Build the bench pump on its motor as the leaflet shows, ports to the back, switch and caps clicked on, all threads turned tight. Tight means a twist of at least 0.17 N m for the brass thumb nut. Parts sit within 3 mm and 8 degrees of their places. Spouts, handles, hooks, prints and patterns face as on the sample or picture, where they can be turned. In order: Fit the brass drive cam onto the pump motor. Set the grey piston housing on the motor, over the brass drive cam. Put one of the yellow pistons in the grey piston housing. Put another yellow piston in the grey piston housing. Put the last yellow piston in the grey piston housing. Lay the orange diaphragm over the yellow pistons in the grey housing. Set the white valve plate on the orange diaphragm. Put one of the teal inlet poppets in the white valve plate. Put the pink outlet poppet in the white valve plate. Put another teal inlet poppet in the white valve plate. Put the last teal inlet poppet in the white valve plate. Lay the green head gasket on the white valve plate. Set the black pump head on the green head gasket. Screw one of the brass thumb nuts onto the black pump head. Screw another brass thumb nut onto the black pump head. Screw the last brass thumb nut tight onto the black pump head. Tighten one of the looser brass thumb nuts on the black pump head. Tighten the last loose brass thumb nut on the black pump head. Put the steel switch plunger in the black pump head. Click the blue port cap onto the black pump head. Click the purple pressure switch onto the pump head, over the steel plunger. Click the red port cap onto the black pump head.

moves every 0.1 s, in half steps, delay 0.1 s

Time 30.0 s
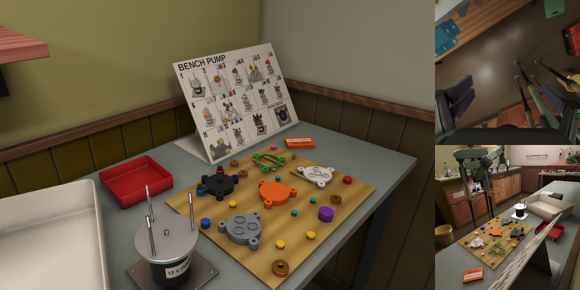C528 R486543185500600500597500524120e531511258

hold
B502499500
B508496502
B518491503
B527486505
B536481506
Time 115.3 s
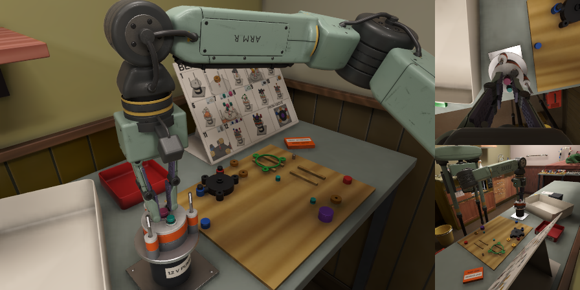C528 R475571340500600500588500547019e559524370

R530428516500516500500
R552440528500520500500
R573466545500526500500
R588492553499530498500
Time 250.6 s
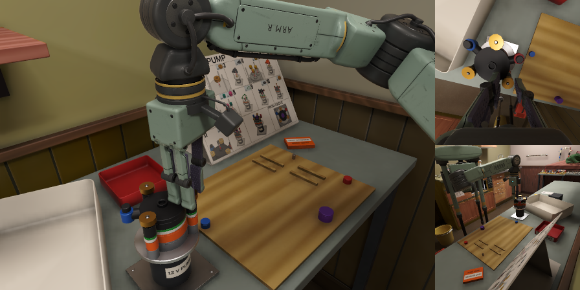C528 R486569342500600500534500594029e569528372

R500502500500426500500
R500500500500460500500
hold
hold
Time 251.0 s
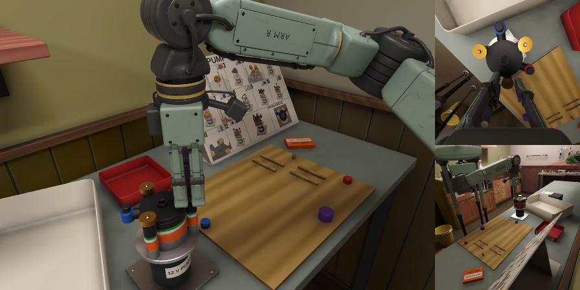C528 R486569342500600500490500599029e568532373

hold
R500500500500524500485
R500500500500552500500
R500500500500586500500
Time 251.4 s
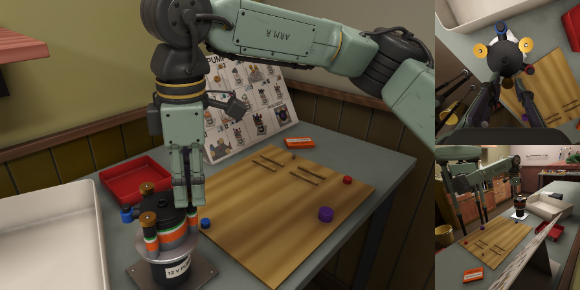C528 R486569342500600500500500600029e568530373

R500500500500610500500e512456488
R500500500500622500500
R501500502500624500500
R502500499498624501500
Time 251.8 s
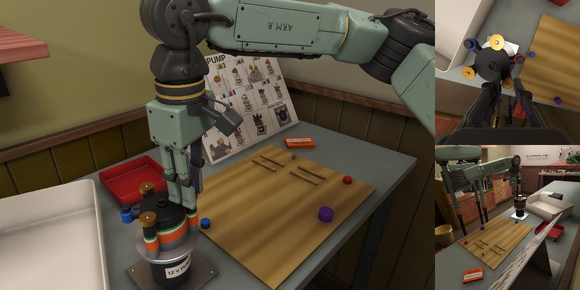C528 R486569342500600501569500572022e571521370

R502500499500624500500e506484495
R501500497500622500500e503492496
R501500497500622500500e501504502
R501500497500622500500e501504502
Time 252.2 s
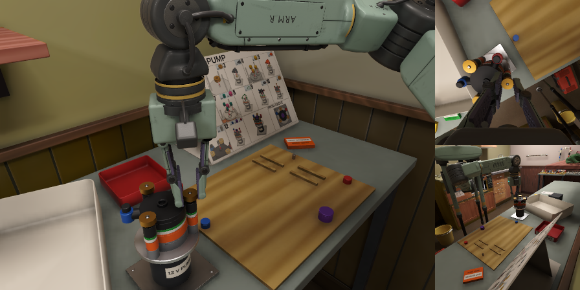C528 R486569342500600500600500493022e571518369

R501500497501622502500e499504503
R501500497501624502500e500500500
R499500498501622502500e500500500
R499500498501624502500e499498498
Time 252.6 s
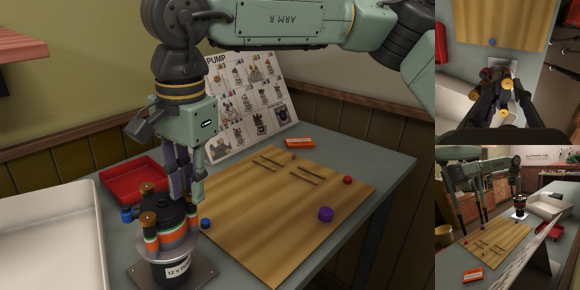C528 R486569342500600500550500414022e571519369

R499498498501622502500e502496499
R499498498501622502500e498504501
R499498498501622502500e499498498
R499498498501626502500e498504501
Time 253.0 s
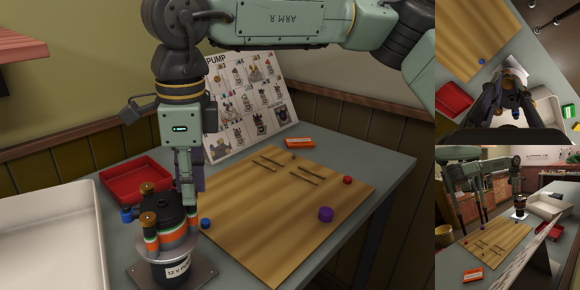C528 R486569342500600500477500403022e571519369

R499498498503622501500e499494498
R499498498502622499500e496504502
R497498499500620500500e500490496
R497498499500622500500e497500499
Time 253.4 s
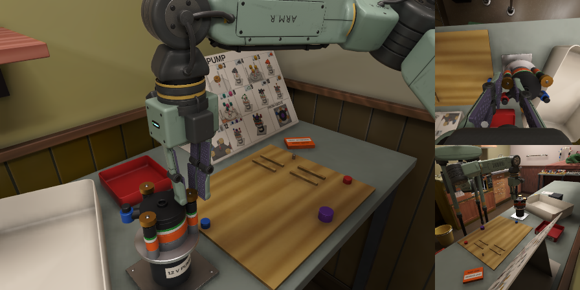C528 R486569342500600500411500455022e572518369

R497498499502622499500e501492497
R500498500500624500500e496502500
R500498500500620500500e500490496
R500498500500602500500
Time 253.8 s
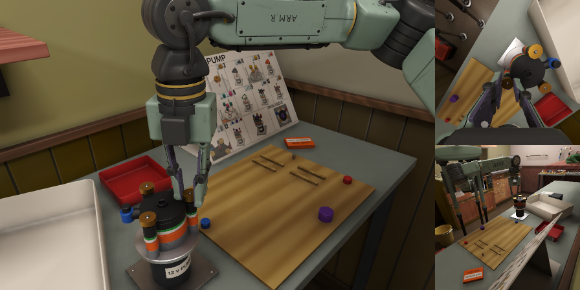C528 R486569342500600500408500538022e572518369

R500498500500572500500
R500498500500540500500
hold
hold
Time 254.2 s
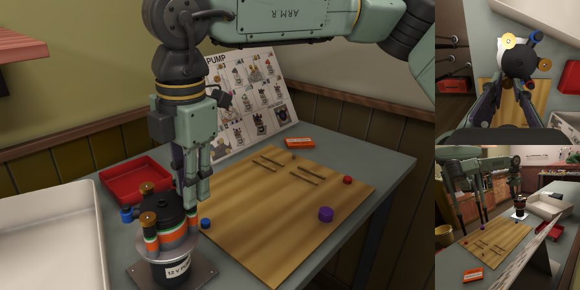C528 R486569342500600500434500575022e573514367

hold
R500498500500476500510
R500498500500446500507
R499498498500414500500e488540517
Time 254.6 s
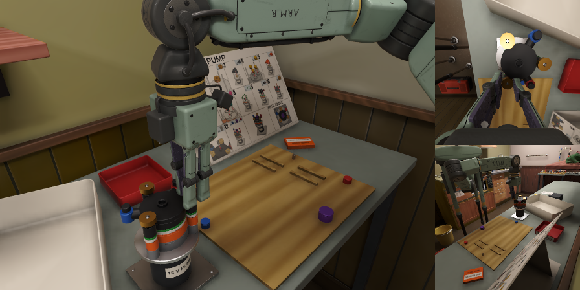C528 R486569342500600500426500568026e572515368

R500502500500392500500
R500502500500380500500
R500502500502378499500
R499500498502378499500
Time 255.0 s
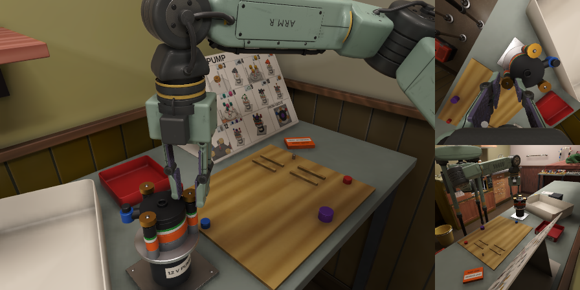C528 R486569342499600500400499498029e570525371

R499500498502378499500e493514504
R500500500500378500500e498506501
R503500501499374498500e504494498
R500500500499376498500
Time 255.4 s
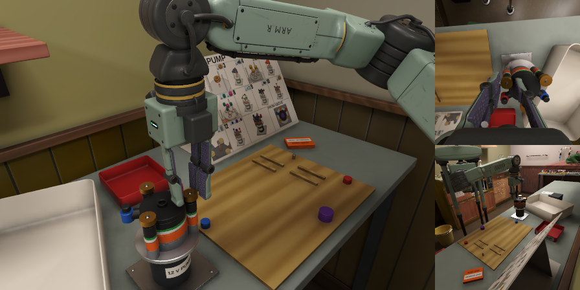C528 R486569342500600500437500422029e569527372

R500500500500378500500e502496499
R500500500500378500500
R503500501500376500500e505490497
R500500500500374500500e500500500
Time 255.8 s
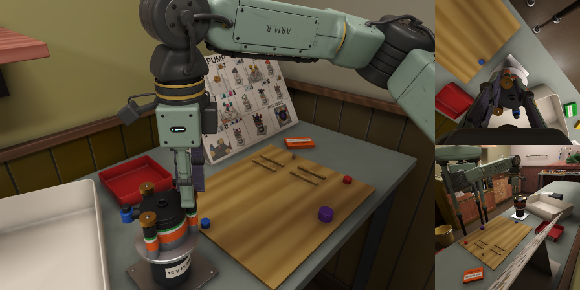C528 R486569342500600500518500402029e569527372

R500500500500376500500e505488497
R500500500500378500500
R501500502500376500500e502498499
R500500500500378500500e500500500
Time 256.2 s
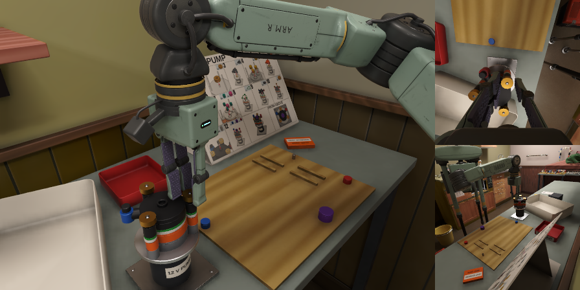C528 R486569342500600500587500451029e569527372

R500500500500376500500e504492498
R500500500500376500500e500500500
R501500502500374500500e498506501
R500500500500376500500e500500500
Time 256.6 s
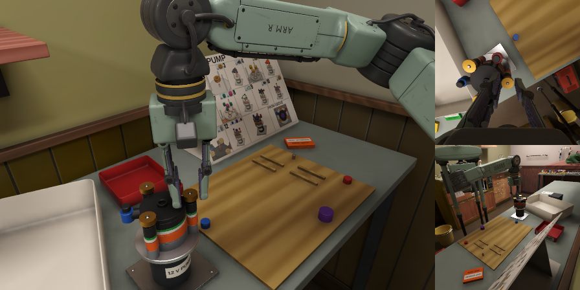C528 R486569342500600500594500535029e569527372

R500500500500378500500e497498499
R500500500502378499500e499494498
R498500501500382500500
R498500501500398500500
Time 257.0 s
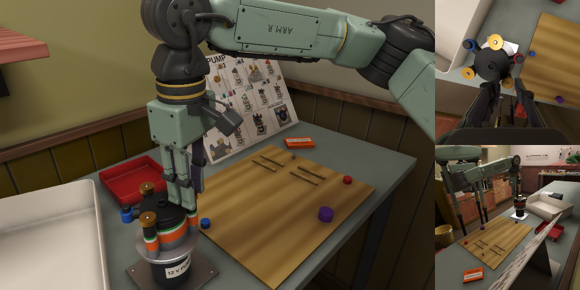C528 R486569342500600500534500594029e569527372

R500500500500426500500
R500500500500460500500
hold
R500500500500498500500
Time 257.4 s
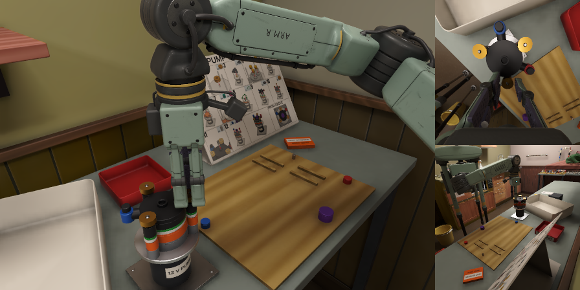C528 R486569342500600500490500599029e568531373

hold
R500500500502504499484
R500500500500524500500
R500500500500550500500e508474494
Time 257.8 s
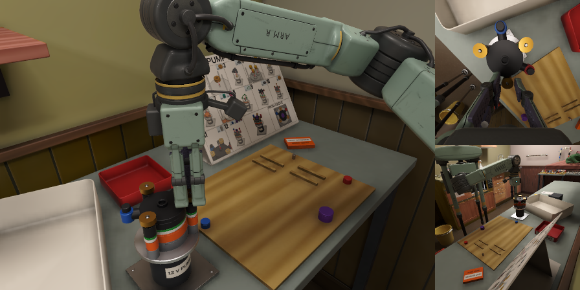C528 R486569342500600500496500600023e568530373

R500500500500584500500
R500500500500608500500
R500500500500622500500
R502500499500622500500
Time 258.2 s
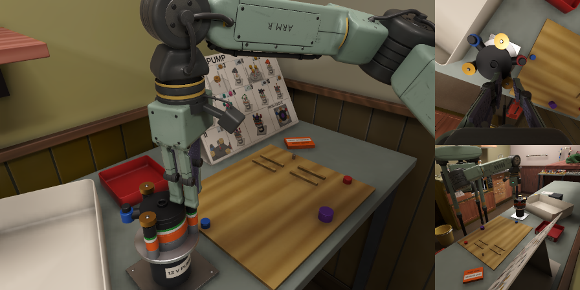C528 R486569342500600500560500580022e570523371

R502500499500624500500e510468488
R502500499500626500500e506484495
R501500497500626500500e504494498
R501500497500624500500e502498499
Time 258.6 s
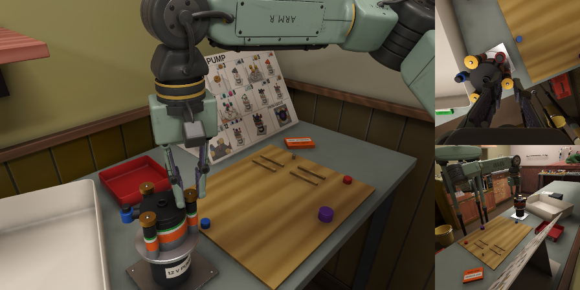C528 R486569342500600500600500505022e571518369

R501500497500622500500e499508503
R501500497500624500500e500500500
R501500497500622500500e498502501
R499500498500622500500e502496499
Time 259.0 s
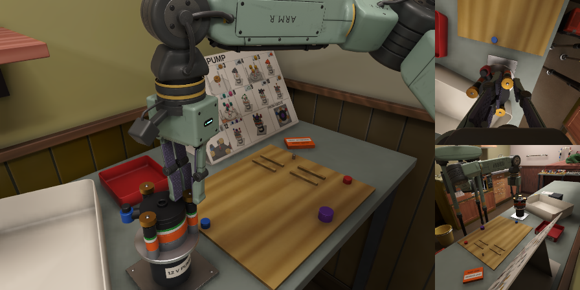C528 R486569342500600500568500427022e571518369

R499500498500622500500e497508504
R499500498500624500500e499496498
R499500498500624500500e498504501
R499500498500624500500e501492497
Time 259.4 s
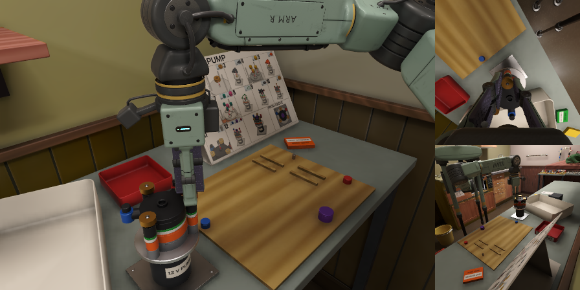C528 R486569342500600500488500401022e571518369

R499500498500624500500e498502501
R499500498500622500500e498502501
R499500498500624500500e496508502
R499500498500624500500e499498498
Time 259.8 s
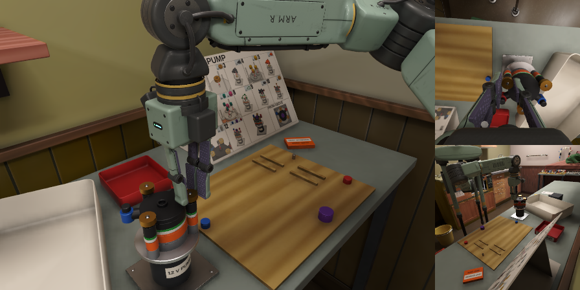C528 R486569342500600500416500446022e571519369

R499500498500622500500e498502501
R499500498500622500500e496504502
R499500498500622500500e498500501
R500500500500620500500
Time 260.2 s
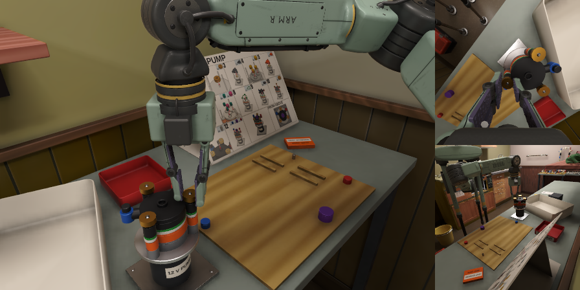C528 R486570342500600500404500529022e571519369

R500500500500598500500
R500500500500574500500e505474487
R500500500500542500500
hold
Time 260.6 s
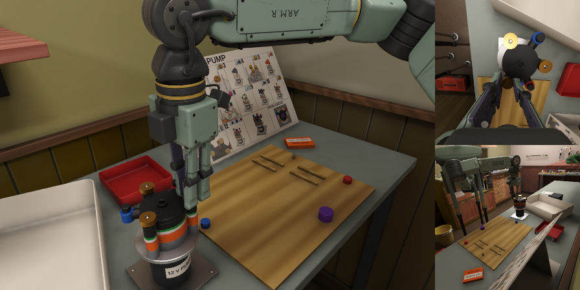C528 R486570342500600500433500574022e573514367

hold
hold
R499500498502476499510
R499500498502448499507
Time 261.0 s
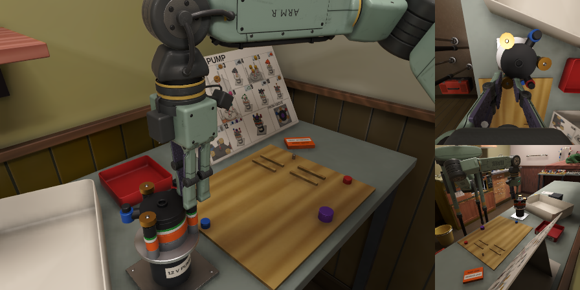C528 R486570342500600500430500571023e572514367

R500500500500414500500
R501500502500392500500e490548520
R500500500500378500500
R497500499500374500500
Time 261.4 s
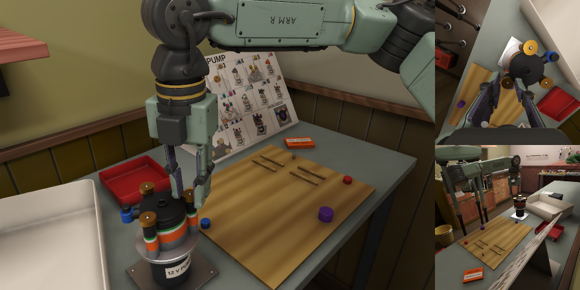C528 R486569342500600500400500509029e570522371

R500502500500378500500
R500502500500378500500e493516504
R500500500502376499500
R500498500502378499500e501492497
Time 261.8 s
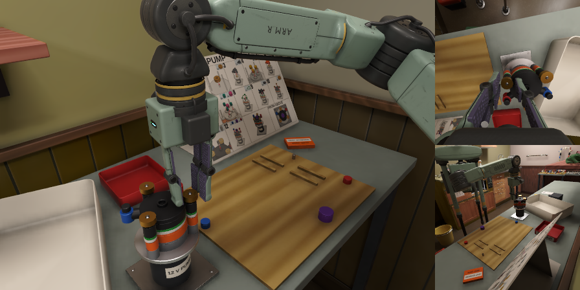C528 R486570342500600500429500430029e569527372

R502500499500376500500
R503500501500378500500e502496499
R500500500500378500500e500500500
R500500500500376500500e501490497
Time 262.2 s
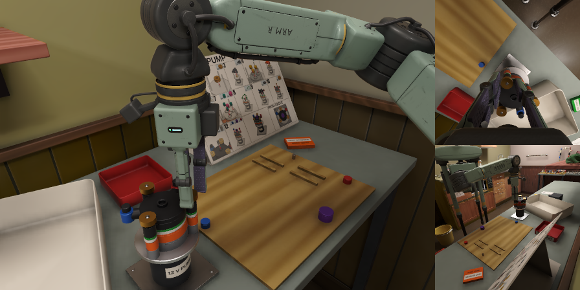C528 R486569342500600500508500400029e569527372

R500502500499376498500e500500500
R501500502500376500500e498504501
R500500500500376500500e500500500
R500500500500376500500e500500500
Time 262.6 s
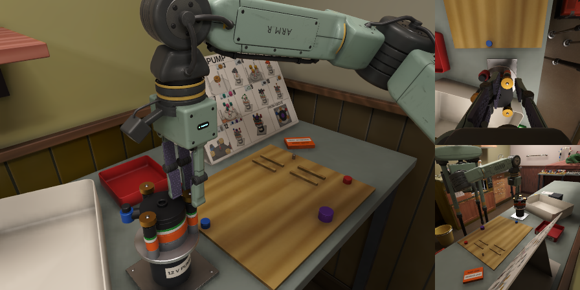C528 R486570342500600500581500441029e569527372

R500500500502376499500e501492497
R500500500500376500500
R500500500500378500500e502498499
R500500500500376500500e498504501
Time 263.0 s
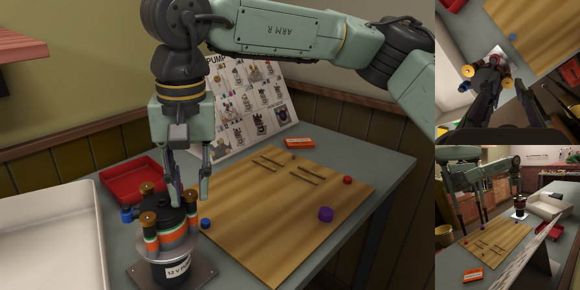C528 R486570342500600500597500524029e569528372

R501500502502376499500e503488496
R500500500500376500500e498504501
R500500500499378498500e499494498
R500500500500378500500e498502501
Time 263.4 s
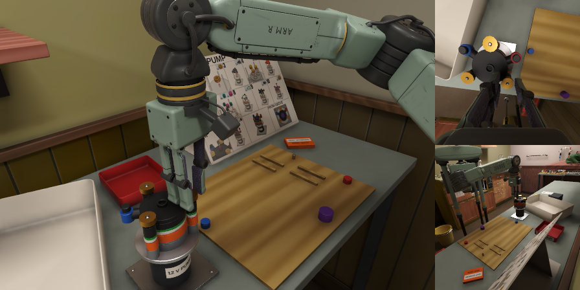C528 R486570342500600500544500590029e569527372

R500500500500402500500
R500500500500428500484
R498500501500460500500
hold
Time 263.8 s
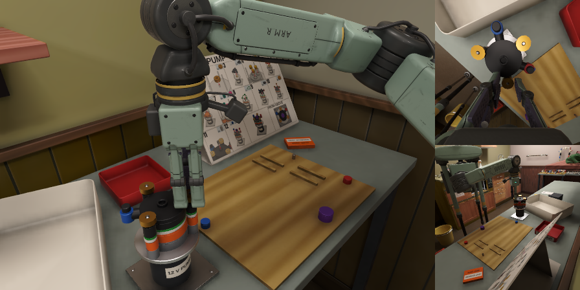C528 R486570342500600500491500600023e568530373

hold
hold
hold
hold
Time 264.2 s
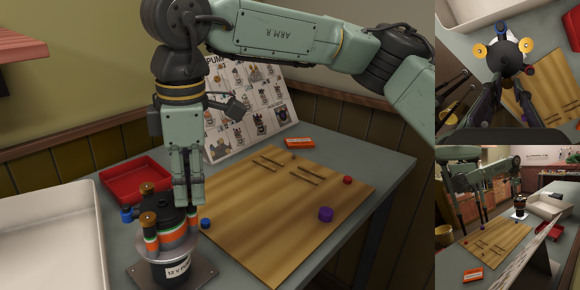C528 R486570342500600500490500600022e568530373

hold
hold
hold
R500498500500524500500
R500498500500552500500
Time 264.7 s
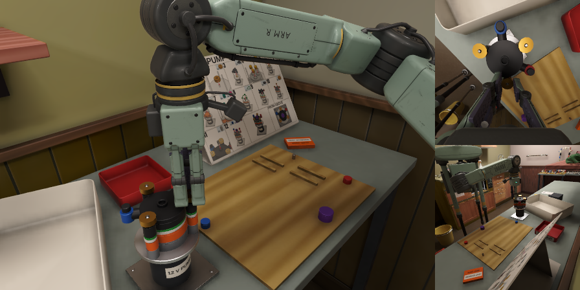C528 R486570342500600500496500600022e568529373

R502498499500586500500
R502496499500608500500
R502496499500618500500e514450484
R501496497500624500500
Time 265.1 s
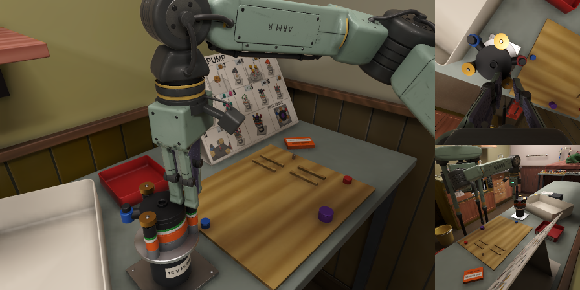C528 R486570342500600500561500579022e571522371

R501494497500622500500e506474490
R501494497500622500500e502486495
R501494497500624500500e498502501
R501494497500624500500e501492497
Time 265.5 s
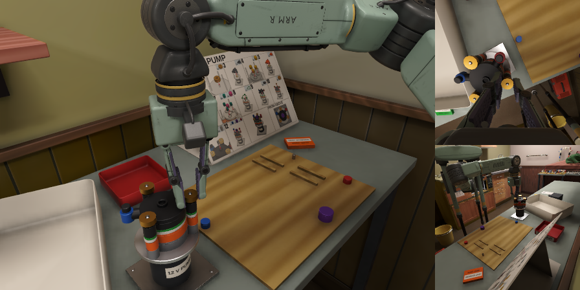C528 R486570342500600500600500504022e571518369

R499494498500622500500e500500500
R499494498500624500500e499498498
R499494498500624500500e498504501
R499494498501624502500e499496498
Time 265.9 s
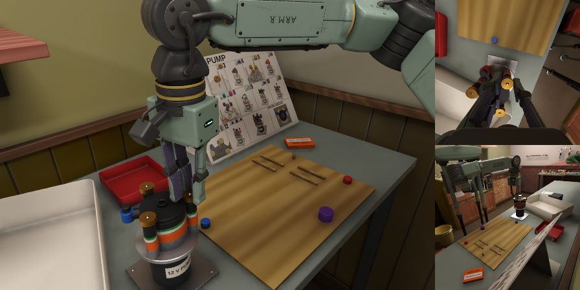C528 R486570342500600500567500426022e571518369

R499494498501622502500e497498499
R499494498500624500500e498502501
R499494498501624502500e499498498
R499494498501624502500e499498498
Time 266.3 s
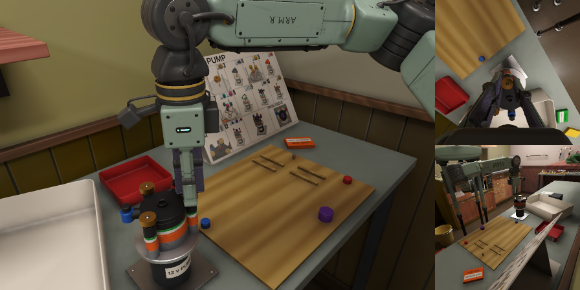C528 R486570342500600500488500401022e571519369

R499494498500624500500e501492497
R497494499500624500500e496502502
R497494499500624500500e499494498
R497494499500626500500e498502501
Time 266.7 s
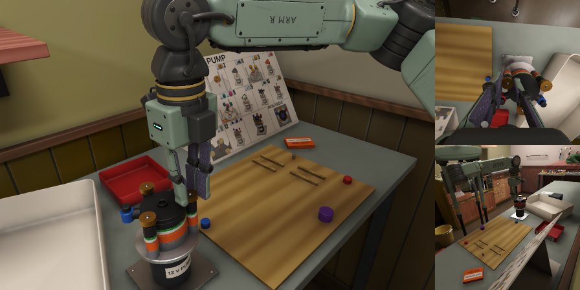C528 R486570342500600500416500446022e571519369

R500494500502624499500e499496498
R500492500502624499500e496504502
R500492500502622499500e502486495
R500492500502622499500e501484493
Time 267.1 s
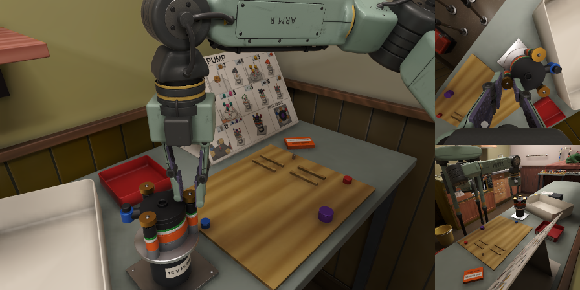C528 R486570342500600500404500528022e572519369

R500492500502602499500e498490496
R500492500500574500500e499494498
R500492500500540500500
hold
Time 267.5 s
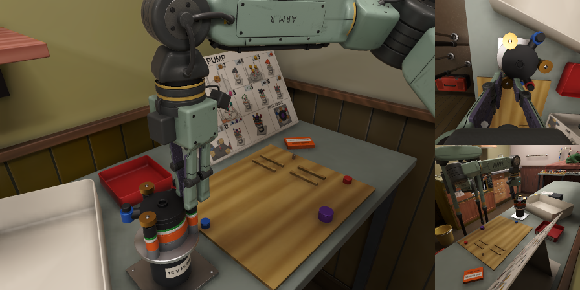C528 R486570342500600500433500574022e572517369

hold
hold
R500494500500478500510
R500494500500450500507
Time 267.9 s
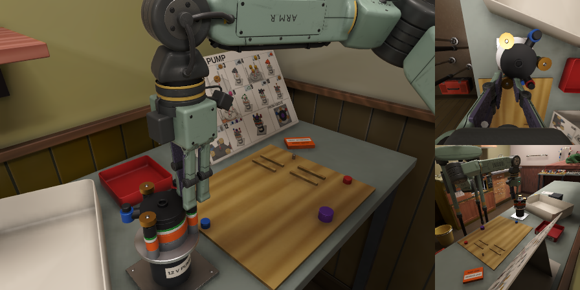C528 R486570342500600500431500572024e572517369

R499496498500418500500
R500504500502398499500
R500506500502386499500e485548514
R500504500500384500500
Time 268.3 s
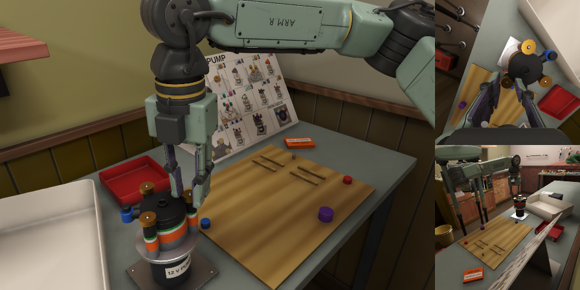C528 R486569342500600501401499515029e570524371

R499504498499382498500e494518505
R500500500500382500500
R502500499502382499500e500498500
R502500499500382500500e502498499
